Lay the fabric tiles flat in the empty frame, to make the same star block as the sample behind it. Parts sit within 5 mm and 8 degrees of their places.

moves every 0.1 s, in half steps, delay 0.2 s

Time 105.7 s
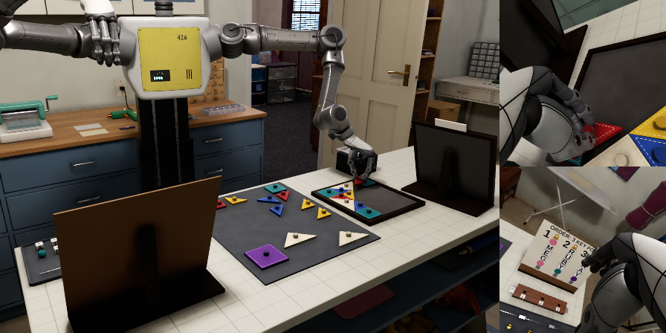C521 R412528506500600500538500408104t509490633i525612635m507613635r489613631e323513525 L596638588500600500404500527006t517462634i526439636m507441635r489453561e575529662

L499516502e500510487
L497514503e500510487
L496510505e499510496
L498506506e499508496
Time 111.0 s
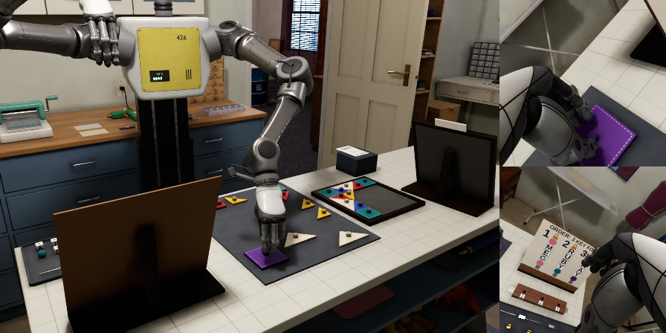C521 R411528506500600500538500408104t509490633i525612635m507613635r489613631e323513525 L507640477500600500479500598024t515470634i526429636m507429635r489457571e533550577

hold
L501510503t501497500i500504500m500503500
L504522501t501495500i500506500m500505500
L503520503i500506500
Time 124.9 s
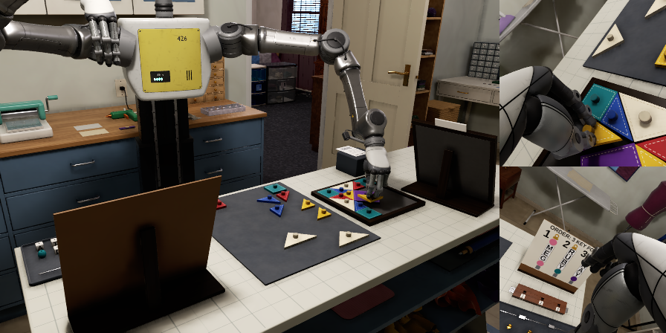C521 R412528506500600500538500408104t509490633i525612635m507613635r489613631e323514525 L595638551500600500495500600005t517461635i527439636m507440635r489454560e574531640

L497522503t500490497
L496514505t500490497
L492508505t500490497
L490504505t500490497
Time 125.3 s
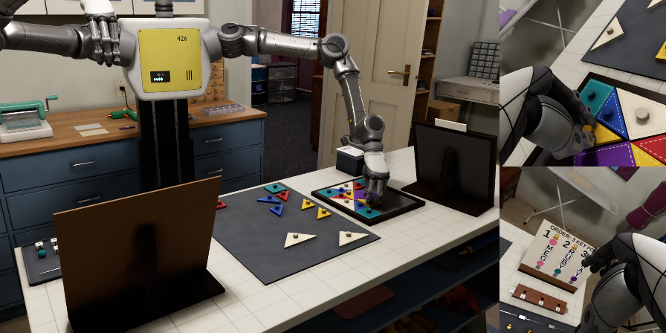C521 R412528506500600500538500408104t509490633i525612635m507613635r489613631e323514525 L595643552500600500492500600005t517461635i527439636m507440635r489454560e574535640

L492502505t500490497
L494502504t500490497
Lt500490498
Lt500490497
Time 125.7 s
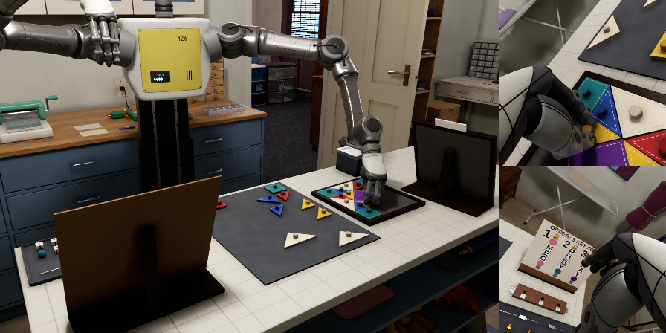C521 R412528506500600500538500408104t509490633i525612635m507613635r489613631e323514525 L594644552500600500492500600005t517461635i527439636m507440635r489454560e574537641

Lt500490497
Lt500490497
Lt500494499i499504499m500502500
L497498501t500499500i500501500m500501500
Lt500501500i500499500m500499500
L497498501
Lt500501500i500499500m500498500
Li500498500m500498500
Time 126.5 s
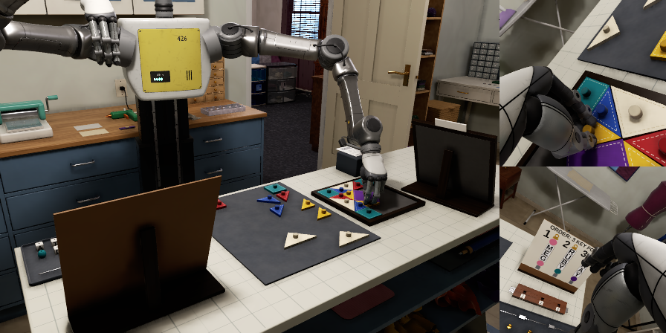C521 R412528506500600500538500408104t509490633i525612635m507613635r489613631e323514525 L594644552500600500492500600008t516463635i527439636m507439635r489454560e574537641

L497496503t499504500i500495500m500495500
L499492502t499506499i499489499m500492500r500502505
L499484502t499506499i499491499m500492500r500503507
L497476501i499495499m500496500r500502508
L490472498500502500500t500501500r500501506
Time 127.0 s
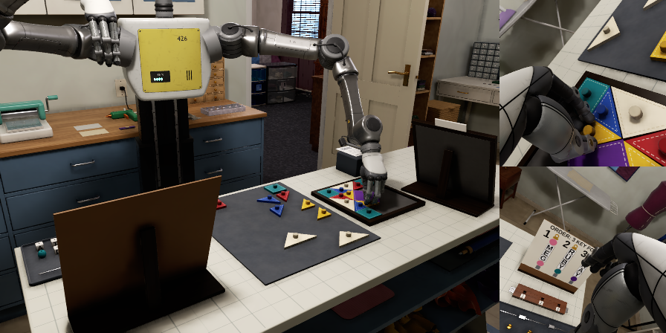C521 R412528506500600500538500408104t509490633i525612635m507613635r489613631e323514525 L594643552500600500492500600019t516467635i526431636m507432635r489455563e574536641

L477472494500506500500i500501500
L457478484500512500500r500500502
L433486473500518500500r500500501
L409490464500526500500
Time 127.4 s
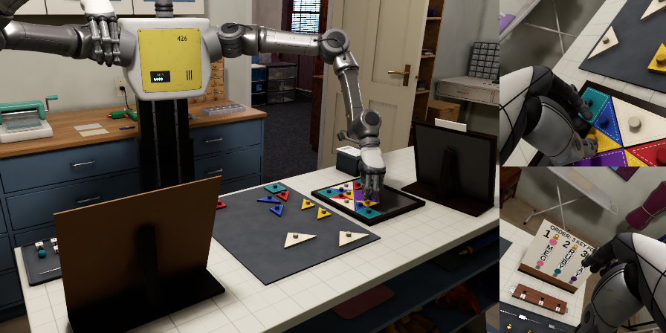C521 R412528506500600500538500408104t509490633i525612635m507613635r489613631e323514525 L590638551500600500495500600024t515470634i526429635m507429635r489457570e574531641

L392496458500530500500
L390504458500530500500
L401510462500528500500
L424512470499522502500
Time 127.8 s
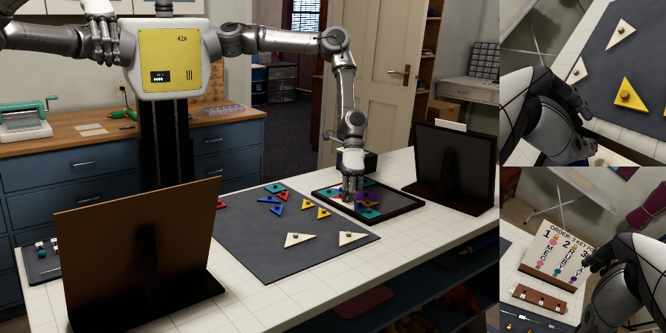C521 R412528506500600500538500408104t509490633i525612635m507613635r489613631e323514525 L570637543500600500515500599024t515469635i526429635m507429635r489457571e573529635

L447514481499516502500
L471510492
L488504498500502500500
hold
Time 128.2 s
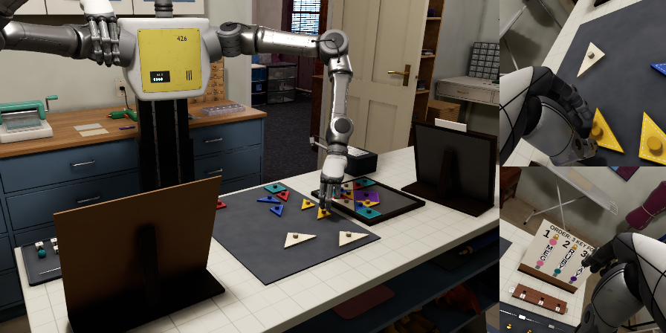C521 R412528506500600500538500408104t509490633i525612635m507613635r489613631e323514525 L556640537500600500530500595024t515469635i526429635m507429635r489457571e571531626

hold
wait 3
L501498503
hold
hold
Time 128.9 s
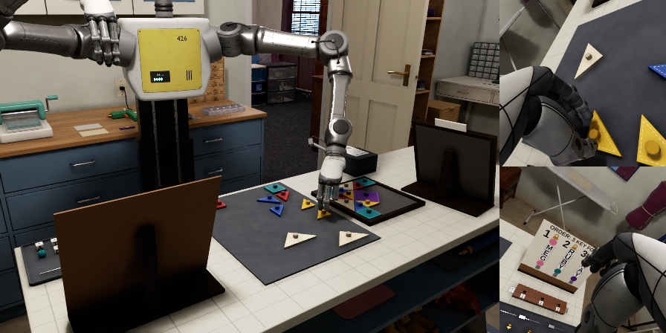C521 R412528506500600500538500408104t509490633i525612635m507613635r489613631e323514525 L555640536500600500530500595024t515469635i526429635m507429635r489457571e571532625

hold
L497512501t501496500i500503500m500503500
L496524501t501494500i500505500m500505500
L496520501m500505500
L497512501t501495500i500505500m500505500
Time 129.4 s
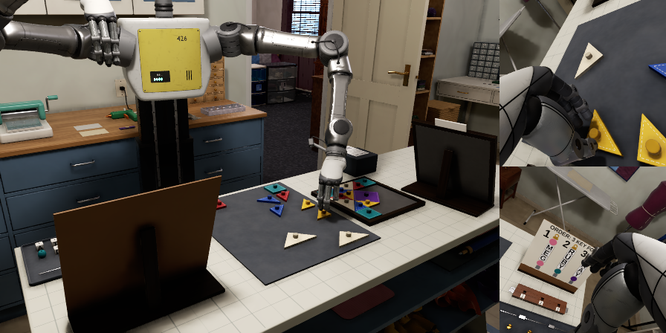C521 R412528506500600500538500408104t509490633i525612635m507613635r489613631e323514525 L555642536500600500530500595022t515469635i526430635m507430635r489457571e571533625

Lt501495500i500505500m500505500
Lt501495500i500505500m500505500
L499500502t501497500i500505500m500505500
Lt500497499i499501499m500501499
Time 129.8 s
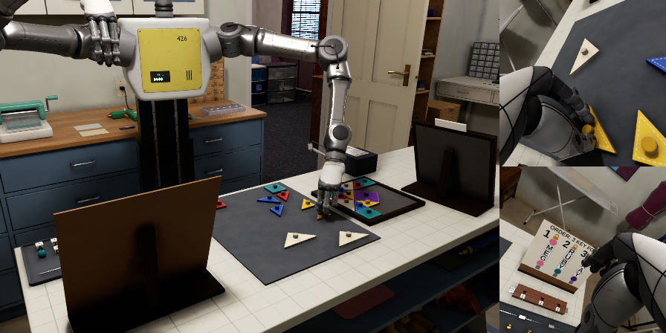C521 R412528506500600500538500408104t509490633i525612635m507613635r489613631e323514525 L555645536500600500530500595010t516462635i526436635m507437635r489457571e570536625

L499502502t501492497i499503498m500503498r500500498
Lt501489496r500500497
Lt501490497i499504499r500500497
L497498501t501491497m499504498r500500497
L497486501t501492498i499505499r500500497
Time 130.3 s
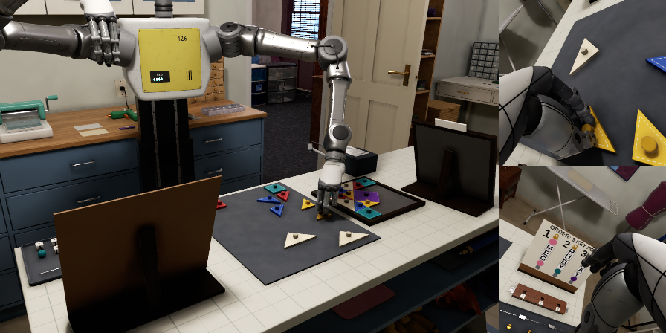C521 R412528506500600500538500408104t509490633i525612635m507613635r489613631e323514525 L555645536500600500530500595006t517460634i526437635m507438635r489457569e570536624

L501472503t501492497r500500497
L505466508500494500500t500492498r500499497
L511468517500486500500t500492498r500499497
L524468528500476500500t500492498r500499497
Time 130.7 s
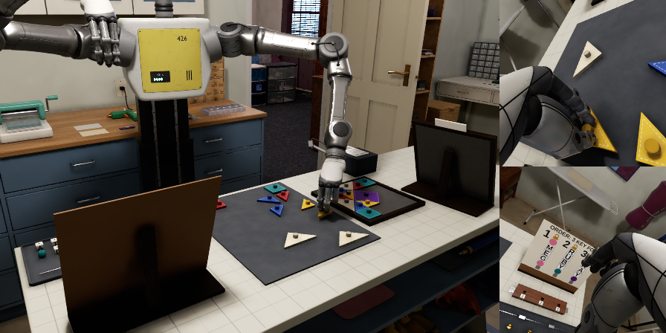C521 R412528506500600500538500408104t509490633i525612635m507613635r489613631e323514525 L555641536500600500529500596006t517460634i526437636m506439635r489457565e571534625

L535474538499466502500t500492497
L545484546500456500500t500492497r500499498
L552490551500450500500t500492497e509498550
L553494553500448500500t500492498r500498499
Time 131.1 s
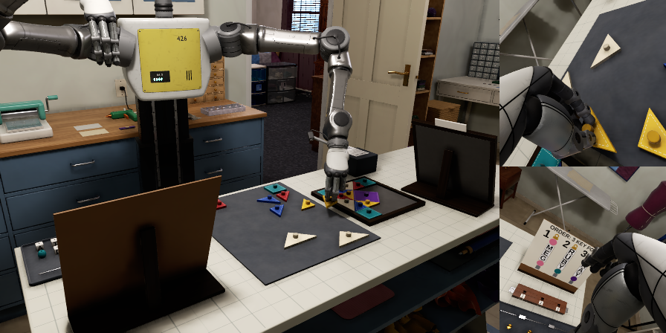C521 R412528506500600500538500408104t509490633i525612635m507613635r489613631e323514525 L562636543500600500508500600006t517460634i526437636m506439635r489455562e573529633

L551496553500448500500t500492498
L550500555500450500500t500492498
L551500553501450498500t500492497
L551500553501448498500t500492497
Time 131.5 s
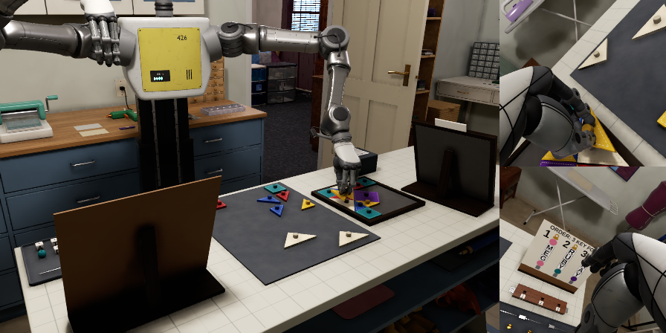C521 R412528506500600500538500408104t509490633i525612635m507613635r489613631e323514525 L573635554499600500469500595006t517460634i526437636m506439635r489453560e575529645

L551498553500448500500t500492497
L551498553500450500500t499492498m501502499e500492517
L549500552501450498500t499492498
L551502553501448498500t499492498
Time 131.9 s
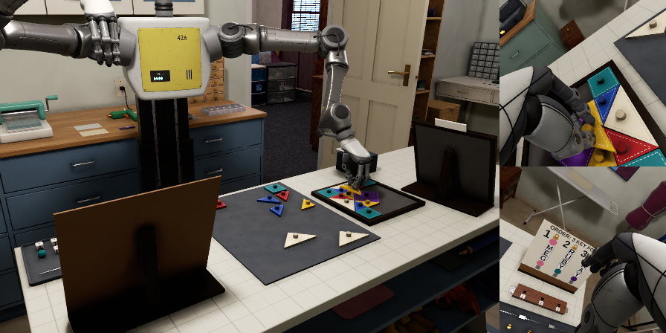C521 R412528506500600500538500408104t509490633i525612635m507613635r489613631e323514525 L585635566499600500435500576006t517460634i526437636m506439635r489453560e575529654

L551506553501448498500t499492497
L545506546501456498500t499492497
L537508539503464499500t499492498
L524508528502474501500t499492498
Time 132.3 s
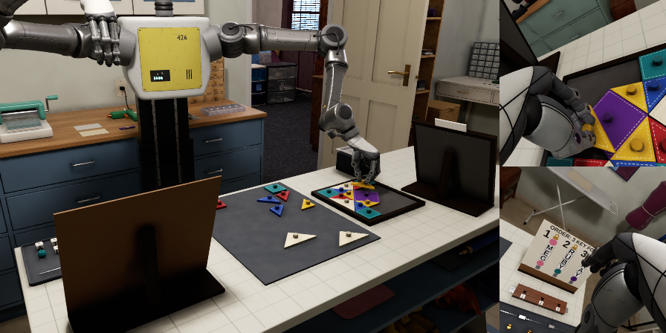C521 R412528506500600500538500408104t509490633i525612635m507613635r489613631e323513525 L597636577500600499411500546006t517460634i526437636m507438635r489453560e575528657

L513506516500484500500t499492498
L505502508501492498500t499492497
Lt499492497
Lt499492497i499506498
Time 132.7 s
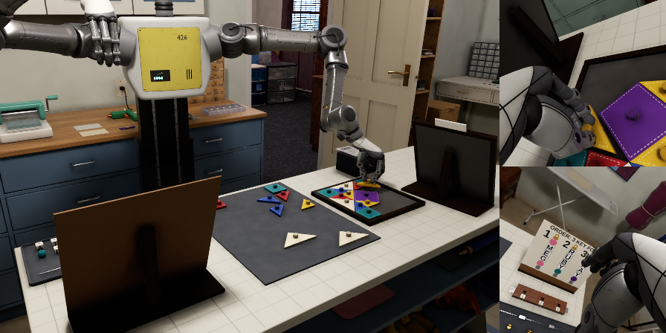C521 R412528506500600500538500408104t509490633i525612635m507613635r489613631e323513525 L602638582499600500405500530006t517460634i526437636m507438635r489453560e575529658

Lt499492498
Lt499492498
Lt499492498i498505498
Lt499492497
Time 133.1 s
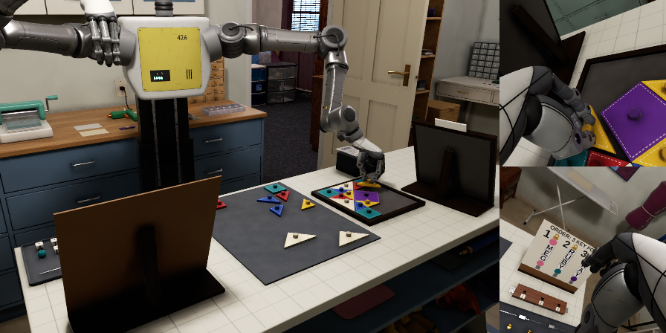C521 R412528506500600500538500408104t509490633i525612635m507613635r489613631e323513525 L602638582500600500405500530006t517460634i526438635m507438635r489453560e575529657

L496498499t499492497
Lt499492497
Lt499492497
Lt499492498
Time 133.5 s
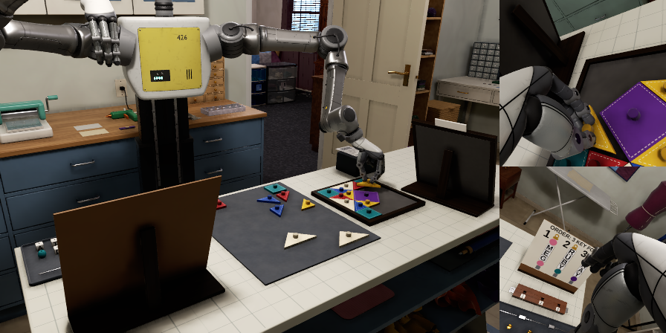C521 R412528506500600500538500408104t509490633i525612635m507613635r489613631e323513525 L602638582500600500405500530006t517460634i526437635m507438635r489453560e575529657

Lt499492498
L497504503500498500500t499492498
L495516502500496500500t499492497e500508483
L495522502498496499500t499492497e500514483
L496518501t499492497
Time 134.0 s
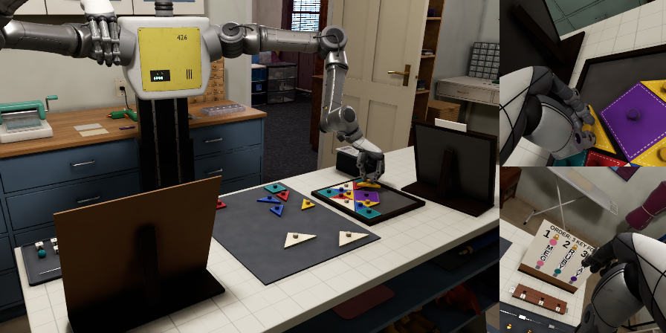C521 R412528506500600500538500408104t509490633i525612635m507613635r489613631e323513525 L602639582500600500404500530006t517460634i526437635m507438635r489453560e575529657

L494514500t499492498
L492508499t499492498
L491504501t499492498
L493502502t499492498
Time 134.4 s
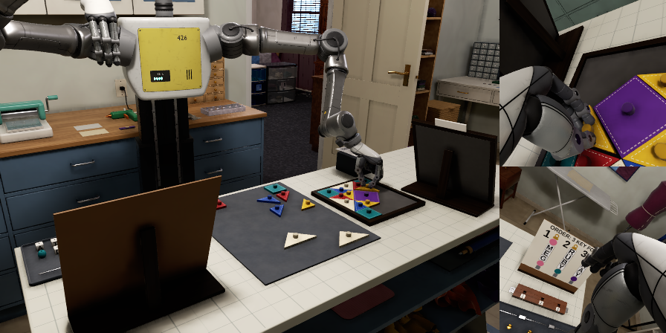C521 R412528506500600500538500408104t509490633i525612635m507613635r489613631e323514525 L601643582500600500404500528006t517461634i526437635m507439635r489453560e575532655

L495502502t499492498
Lt499492497
Lt499492497
Lt499493497
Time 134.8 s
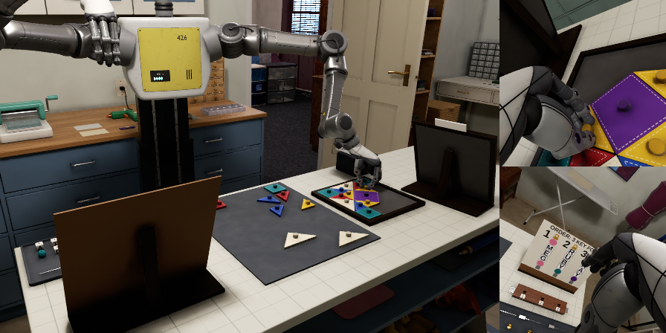C521 R412528506500600500538500408104t509490633i525612635m507613635r489613631e323514525 L600644582500600499404500528006t517460634i526437635m507438635r489453560e575533654

Lt499493498
Lt499496499i500503499m500501500
L497498501t500499500i500499500m500500501
L497496501t500501500m500499500
hold
Lt500501500i500499500m500499500
Lt500501500m500498500
L499496502t499505500i500495500m500494500
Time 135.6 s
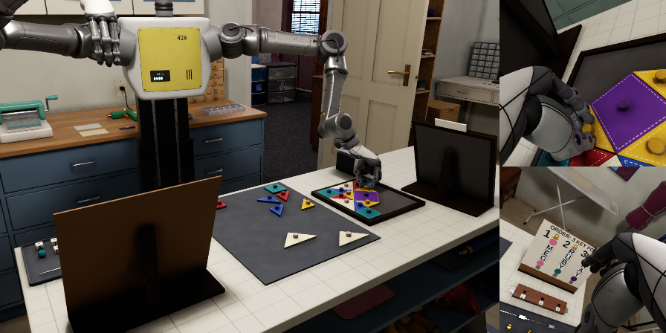C521 R412528506500600500538500408104t509490633i525612635m507613635r489613631e323514525 L600644582500600500404500528009t516462634i526436635m507437635r489453560e575533655

L499492502t499507500i500494500m500492500r500502505
L497484501m500494500r500503507
L497474501r500503507
L489470500r500501506
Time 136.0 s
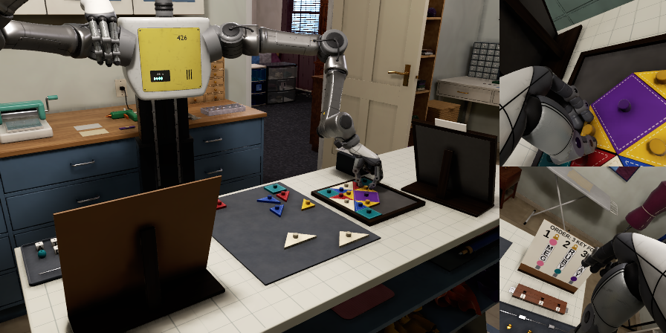C521 R412528506500600500538500408104t509490633i525612635m507613635r489613631e323514525 L600643582500600500404500528020t516467634i526430635m507431635r489455563e575533655

L474472497
L447478493
L419484489r500500501
L393492484e500510470
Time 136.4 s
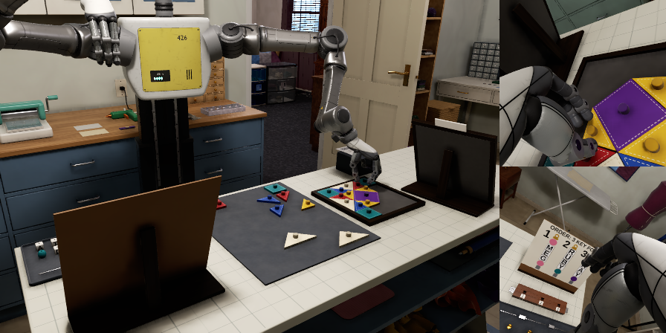C521 R412528506500600500538500408104t509490633i525612635m507613635r489613631e323514525 L596638581500600499404500528024t515469634i526429636m507429635r489456570e575529656

L377496482502502501500
L366498481
L364500482
L362502481500502500500e489550432
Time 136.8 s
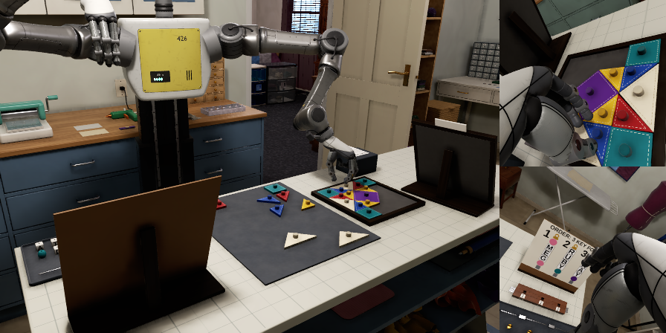C521 R412528506500600500538500408104t509490633i525612635m507613635r489613631e323514525 L572636577500600500404501529024t515469634i526429636m507429635r489457571e575531652

L362502481e482554421
L373506481e476558419
L390512485502502501500e472558426
L415514488e474552444
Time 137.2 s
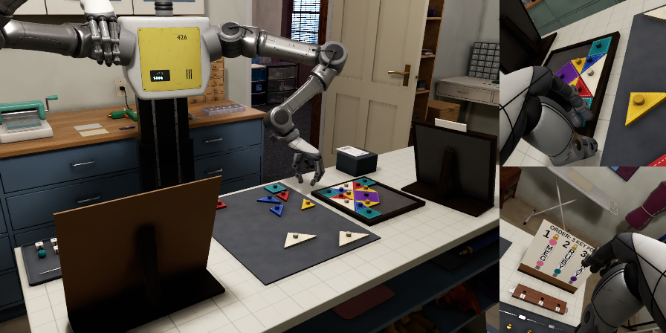C521 R412528506500600500538500408104t509490633i525612635m507613635r489613631e323513525 L543637573501600499404501529024t515469634i526429636m507429635r489457571e573542638

L443516494e478538460
L469512497499500502500e487520476
L489504500
hold
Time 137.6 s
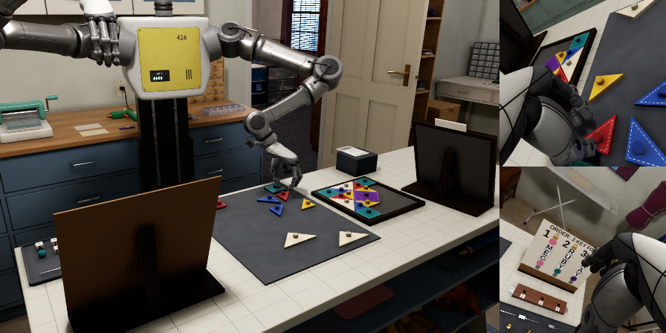C521 R412528506500600500538500408104t509490633i525612635m507613635r489613631e323513525 L526640571500600500405500530024t515469634i526429636m507429635r489457571e567553626

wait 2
L499500502
hold
L501500503
L501500503
hold
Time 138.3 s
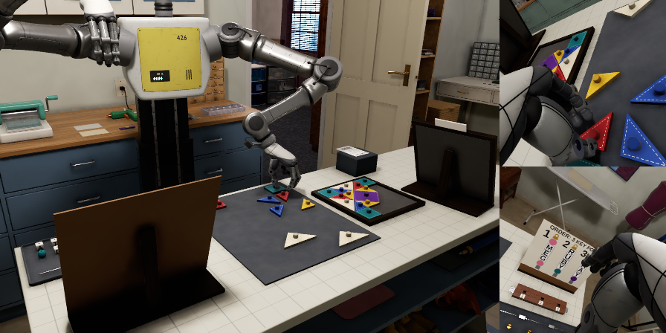C521 R412528506500600500538500408104t509490633i525612635m507613635r489613631e323514525 L526640571500600500405500530024t515469634i526429636m507429635r489457571e567554625

hold
L501512503t500499500i500502500m500501500
L501524503t501495500i500506500m500505500
L501520503
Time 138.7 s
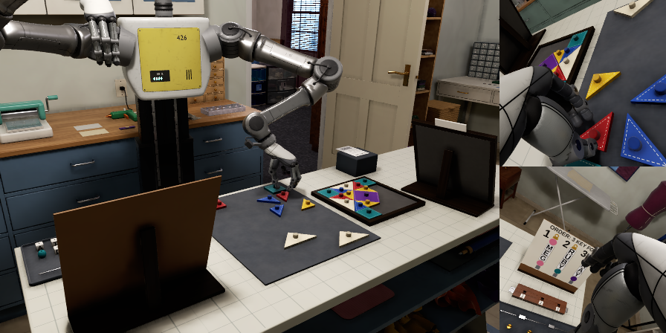C521 R412528506500600500538500408104t509490633i525612635m507613635r489613631e323514525 L526641571500600500405500530024t515469634i526429636m507429635r489457571e567554625

L501510503t501496500i500506500m500505500
L499504502t501496500i500506500m500505500
L499502502i500506500m500505500
Lt501496500i499506500m500505500
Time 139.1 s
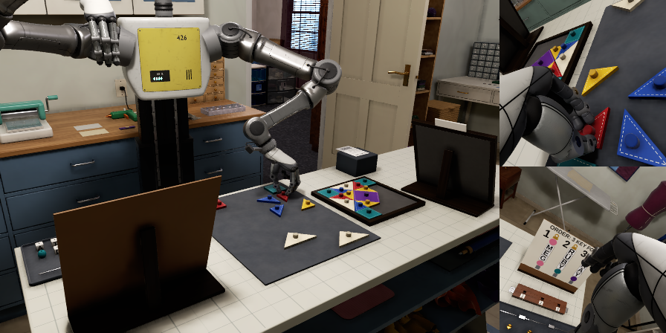C521 R412528506500600500538500408104t509490633i525612635m507613635r489613631e323514525 L526645571500600500405500530013t516464634i526436636m507435635r489457571e566557625

L499502502t500501500i499501499m500505500
Lm500505500
Lt500498500i499504499m499500500
Lt501493499i499506499m499501499r500500499
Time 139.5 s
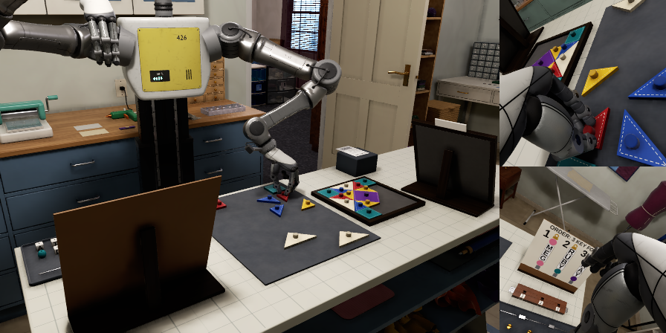C521 R412528506500600500538500408104t509490633i525612635m507613635r489613631e323514525 L527645571500600500405500530008t516464635i526438636m507440636r489457571e566557625

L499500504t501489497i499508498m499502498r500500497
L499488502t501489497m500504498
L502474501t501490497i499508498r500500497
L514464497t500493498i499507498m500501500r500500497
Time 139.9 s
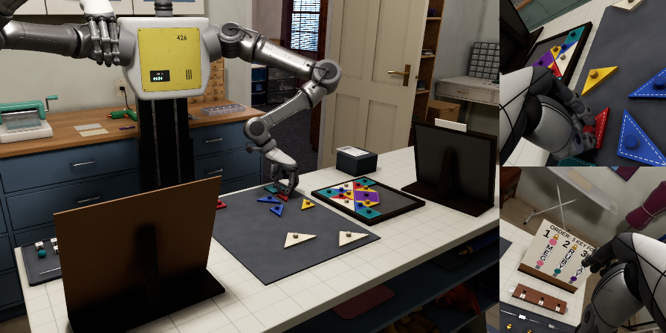C521 R412528506500600500538500408104t509490633i525612635m507613635r489613631e323514525 L526645571500600500405500530006t516462635i526439636m506441635r489457569e566557626

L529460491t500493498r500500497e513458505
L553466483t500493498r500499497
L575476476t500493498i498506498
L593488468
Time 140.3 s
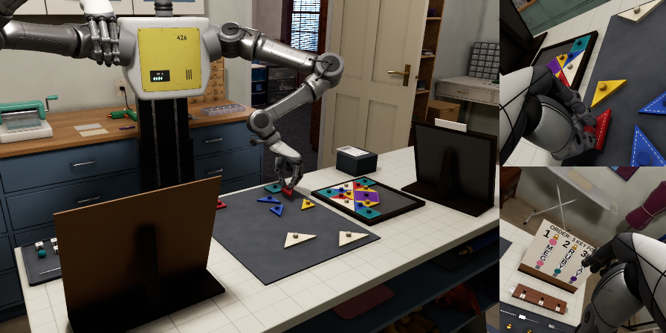C521 R412528506500600500538500408104t509490633i525612635m507613635r489613631e323514525 L531637569500600500405500530005t516462634i527440636m506442635r489456565e568551627

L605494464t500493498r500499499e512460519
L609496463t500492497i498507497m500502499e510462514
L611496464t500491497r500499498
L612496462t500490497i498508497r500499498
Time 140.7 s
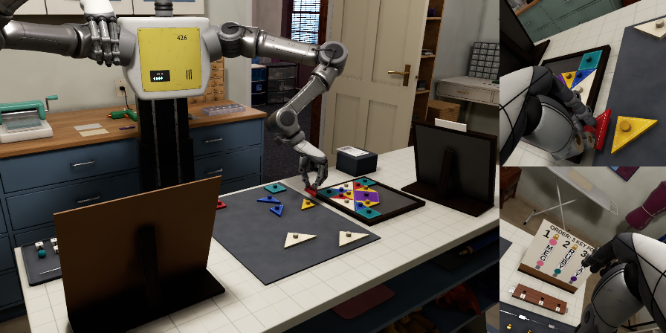C521 R412528506500600500538500408104t509490633i525612635m507613635r489613631e323514525 L552635562500600500405500530005t516462634i527440636m506442635r489455564e572542632

L612498462t500491497r500499498
L609500463t500491498
L607500463t500491497e496498477
L595504467t500491497r500500499
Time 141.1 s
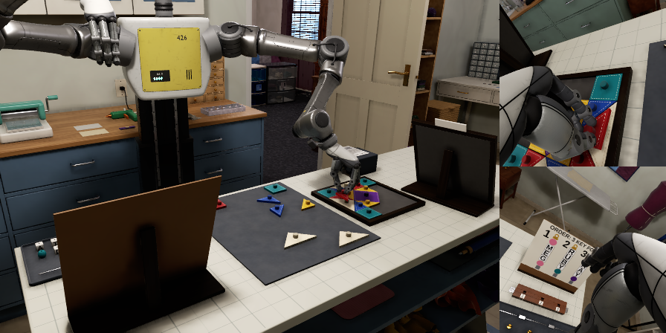C521 R412528506500600500538500408104t509490633i525612635m507613635r489613631e323514525 L577635553499600500405499530004t517462634i527440636m506442635r489454561e573537634

L578508473t500491497
L554510481t500491497
L532508488t500491497
L514504497t500491497
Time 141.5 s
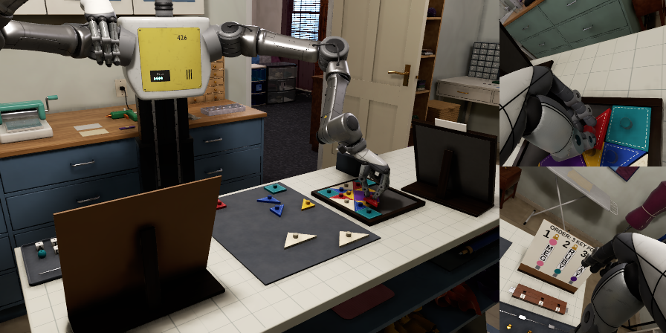C521 R412528506500600500538500408104t509490633i525612635m507613635r489613631e323513525 L596637546499600500405499530004t517462634i527440636m506442635r489454560e572538631

Lt500492498m500501500
Lt500494499i497507498r500500501
Lt500493499r500500502
Lt500493499r500501502
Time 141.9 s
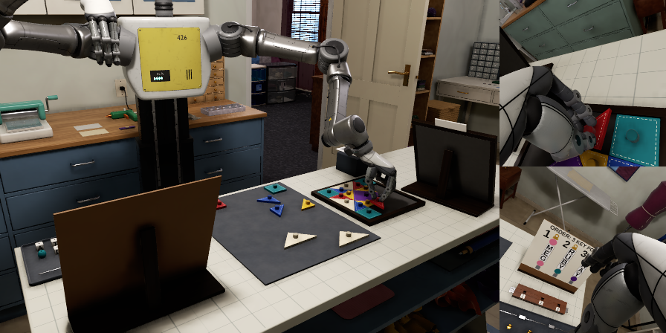C521 R412528506500600500538500408104t509490633i525612635m507613635r489613631e323513525 L599638545500600500405500530005t516462634i527440636m506442635r489454560e571539629

Lt500492498
Lt500493498
Lt500493498r500500501
Lt499493498
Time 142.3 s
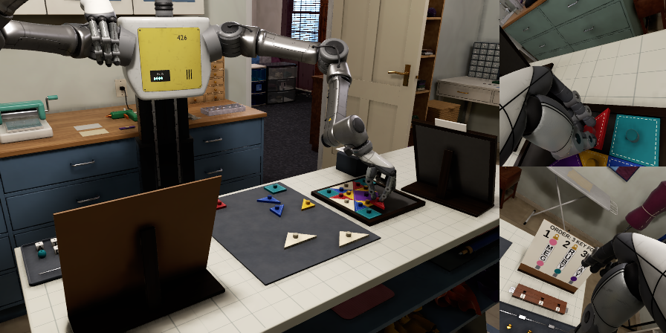C521 R412528506500600500538500408104t509490633i525612635m507613635r489613631e323513525 L599638545500600500405500530005t516462635i526440636m506442635r489455562e571539629

Lt499493498
L497498501t499493498
Lt499493498
L497504501t499493498
L497516501t499493498
L497522501t499493498
L497518501t499493498
